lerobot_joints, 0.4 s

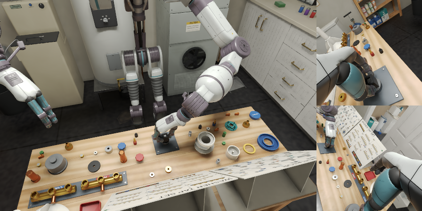R joints -5 92 5 114 98 -48 -17, 532 -455 343, -3 -2 -100, 79 61 -3, 119, tips 21 -14 152, 30 130 154, 6 130 155. L joints 49 35 -64 96 77 -60 -42, 559 7 62, -3 0 -100, -3 100 0, 23, tips 22 -36 153, 33 -79 154, 9 -80 154. Torso joints 565. Camera 1079 -138 835, -68 15 -72, 23 97 -2
{"right_j1.pos": -4.7, "right_j2.pos": 91.7, "right_j3.pos": 5.0, "right_j4.pos": 114.4, "right_j5.pos": 98.4, "right_j6.pos": -48.4, "right_j7.pos": -16.8, "right_grip.pos": 100, "right_thumb_x.pos": 21.3, "right_thumb_y.pos": -13.6, "right_thumb_z.pos": 151.9, "right_index_x.pos": 29.9, "right_index_y.pos": 129.6, "right_index_z.pos": 153.6, "right_middle_x.pos": 5.8, "right_middle_y.pos": 130.3, "right_middle_z.pos": 154.5, "left_j1.pos": 49.3, "left_j2.pos": 34.5, "left_j3.pos": -63.9, "left_j4.pos": 95.6, "left_j5.pos": 77.0, "left_j6.pos": -60.1, "left_j7.pos": -42.2, "left_grip.pos": 19, "left_thumb_x.pos": 21.8, "left_thumb_y.pos": -36.3, "left_thumb_z.pos": 153.0, "left_index_x.pos": 33.3, "left_index_y.pos": -79.2, "left_index_z.pos": 154.5, "left_middle_x.pos": 8.9, "left_middle_y.pos": -79.8, "left_middle_z.pos": 154.1, "t1.pos": 564.5}

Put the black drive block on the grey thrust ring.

{"right_j1.pos": 6.6, "right_j2.pos": 87.2, "right_j3.pos": -2.4, "right_j4.pos": 113.8, "right_j5.pos": 92.1, "right_j6.pos": -52.5, "right_j7.pos": -9.4, "right_grip.pos": 100, "right_thumb_x.pos": 21.2, "right_thumb_y.pos": -13.5, "right_thumb_z.pos": 151.9, "right_index_x.pos": 30.0, "right_index_y.pos": 129.5, "right_index_z.pos": 153.6, "right_middle_x.pos": 5.7, "right_middle_y.pos": 130.2, "right_middle_z.pos": 154.5, "left_j1.pos": 49.9, "left_j2.pos": 34.6, "left_j3.pos": -63.7, "left_j4.pos": 96.1, "left_j5.pos": 76.7, "left_j6.pos": -60.4, "left_j7.pos": -41.8, "left_grip.pos": 7, "left_thumb_x.pos": 23.9, "left_thumb_y.pos": -52.6, "left_thumb_z.pos": 148.8, "left_index_x.pos": 32.0, "left_index_y.pos": -69.4, "left_index_z.pos": 151.7, "left_middle_x.pos": 8.2, "left_middle_y.pos": -72.4, "left_middle_z.pos": 151.0, "t1.pos": 561.5}
